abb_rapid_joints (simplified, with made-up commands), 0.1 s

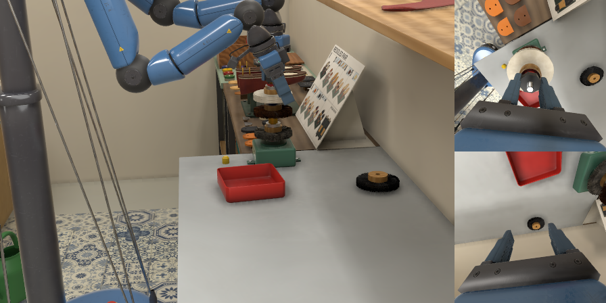R joints 16 10 112 2 -99 -4, 539 -343 273, 38 -8 -92, 20 98 0, 72. L joints -30 45 57 0 -101 -109, 598 -85 265, 0 0 -100, 65 -76 0, 38. Torso joints 830. Base. Camera -56 -1913 682, 25 91 -32, 96 -28 -4
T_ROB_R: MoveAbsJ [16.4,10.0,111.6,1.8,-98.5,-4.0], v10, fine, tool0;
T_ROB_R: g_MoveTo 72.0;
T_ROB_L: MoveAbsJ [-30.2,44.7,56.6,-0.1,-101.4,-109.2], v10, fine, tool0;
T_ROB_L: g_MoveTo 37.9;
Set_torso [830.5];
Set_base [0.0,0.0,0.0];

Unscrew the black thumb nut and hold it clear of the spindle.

T_ROB_R: MoveAbsJ [16.5,10.0,111.5,1.9,-98.5,-4.0], v10, fine, tool0;
T_ROB_L: MoveAbsJ [-30.3,44.9,56.2,-0.1,-101.3,-81.6], v20, fine, tool0;
T_ROB_L: g_MoveTo 0.5;
Set_base [0.0,0.1,0.0];
